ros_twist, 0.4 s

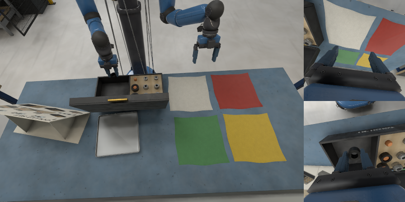R 417 -110 137, 12 -1 -99, -1 100 -1, 37. L 445 405 224, 34 0 -94, 0 100 0, 94. Base. Camera 958 106 788, -46 0 -89, 8 100 -4

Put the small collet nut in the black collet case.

right_twist: {linear: {x: 0.014, y: 0.191, z: -0.002}, angular: {x: 0.00, y: 0.06, z: 0.00}}
right_gripper: {position: 0.000}
left_twist: {linear: {x: 0.000, y: 0.000, z: 0.000}, angular: {x: 0.00, y: 0.00, z: 0.00}}
left_gripper: {position: 0.094}
cmd_vel: {linear: {x: 0.000, y: 0.000}, angular: {z: 0.000}}
